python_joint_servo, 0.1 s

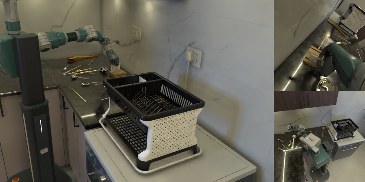R joints 53 98 -91 47 90 -90 145, 72 -791 66, -4 -16 -99, -97 23 1, 0, tips 18 36 106, 19 51 107, 6 44 68, -10 40 60, -21 39 54. Torso joints 721. Base. Camera -1454 560 761, 63 -66 -41, -71 -70 4
arm.servo_j([0.918, 1.706, -1.592, 0.823, 1.577, -1.572, 2.539])
arm.gripper.move(0.000)
arm.move_thumb(0.018, 0.036, 0.106)
arm.move_index(0.019, 0.051, 0.107)
arm.move_middle(0.006, 0.044, 0.068)
arm.move_ring(-0.010, 0.040, 0.060)
arm.move_little(-0.021, 0.039, 0.054)
torso.move(0.721)
base.move(0.000, 0.000, 0.000)

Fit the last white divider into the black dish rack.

arm.servo_j([0.926, 1.737, -1.544, 0.850, 1.538, -1.612, 2.536])
arm.move_thumb(0.018, 0.040, 0.104)
arm.move_index(0.020, 0.049, 0.106)
arm.move_middle(0.006, 0.044, 0.066)
arm.move_ring(-0.010, 0.041, 0.059)
arm.move_little(-0.021, 0.040, 0.054)
